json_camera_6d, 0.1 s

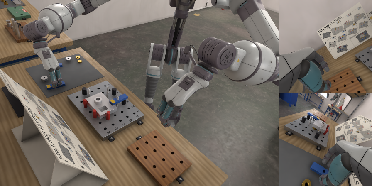R -430 -63 1109, -10 77 63, 54 58 -62, 37, tips 21 30 153, 33 87 154, 9 86 154. L 105 79 745, -12 76 64, 73 -37 57, 28, tips 22 -34 153, 34 -82 155, 9 -82 154. Camera 755, 12 -76 -64
{"right": {"position": [-0.430, -0.063, 1.109], "rotation": [0.838, -0.273, 0.473, 0.536, 0.576, -0.617], "gripper": 0.037, "thumb": [0.021, 0.030, 0.153], "index": [0.033, 0.087, 0.154], "middle": [0.009, 0.086, 0.154]}, "left": {"position": [0.105, 0.079, 0.745], "rotation": [-0.670, -0.538, 0.511, 0.733, -0.372, 0.570], "gripper": 0.028, "thumb": [0.022, -0.034, 0.153], "index": [0.034, -0.082, 0.155], "middle": [0.009, -0.082, 0.154]}}

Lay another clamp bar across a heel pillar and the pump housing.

{"right": {"position": [-0.429, -0.053, 1.115], "rotation": [0.833, -0.278, 0.479, 0.543, 0.573, -0.613], "gripper": 0.037, "thumb": [0.022, 0.029, 0.153], "index": [0.033, 0.087, 0.154], "middle": [0.009, 0.087, 0.154]}, "left": {"position": [0.105, 0.080, 0.745], "rotation": [-0.670, -0.538, 0.511, 0.733, -0.372, 0.570], "gripper": 0.028, "thumb": [0.022, -0.034, 0.153], "index": [0.034, -0.082, 0.155], "middle": [0.009, -0.082, 0.154]}}
